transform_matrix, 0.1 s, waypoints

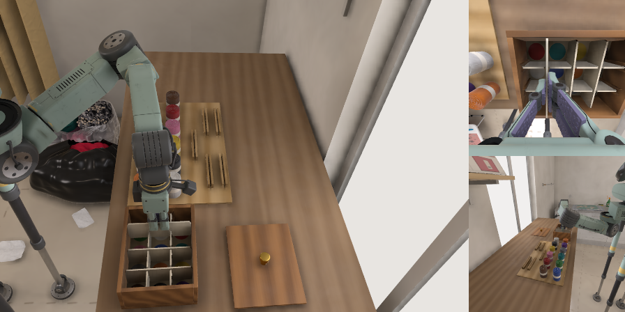R 572 -137 98, 0 0 -100, 0 -100 0, 2. Base. Camera 627 -675 887, 13 68 -72, 99 -10 8
matrix: 1.000 -0.003 0.003 0.572 -0.003 -1.000 -0.001 -0.137 0.003 0.001 -1.000 0.098; gripper: 0.002
base: 0.000 0.000 0.000

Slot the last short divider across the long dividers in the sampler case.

matrix: 1.000 0.005 -0.005 0.572 0.005 -1.000 0.001 -0.137 -0.005 -0.001 -1.000 0.080; gripper: 0.000
